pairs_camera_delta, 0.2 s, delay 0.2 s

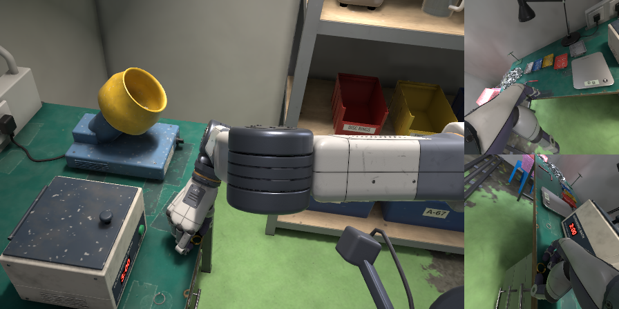R -76 182 814, -6 75 66, -53 53 -66, 17, tips 18 24 106, 17 69 107, 6 44 74, -10 40 66, -21 39 59. L 39 268 323, -6 75 66, 92 -21 33, 96, tips 15 12 123, 21 -106 124, 4 -106 125, -13 -107 122, -28 -104 102. Base. Camera 672, 6 -75 -66

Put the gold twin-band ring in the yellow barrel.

R: position x=+0 y=+1 z=+1 rotation rx=+0.0 ry=+0.1 rz=+0.1 grip=-7 thumb thumb_x=+0 thumb_y=+5 thumb_z=+0 index index_x=+1 index_y=-6 index_z=+1 middle middle_x=+0 middle_y=+0 middle_z=+1 ring ring_x=+0 ring_y=+0 ring_z=+0 little little_x=+0 little_y=+0 little_z=+0 | L: position x=+0 y=+0 z=+0 | base forward=+0 left=+0 turn_left=+0.0
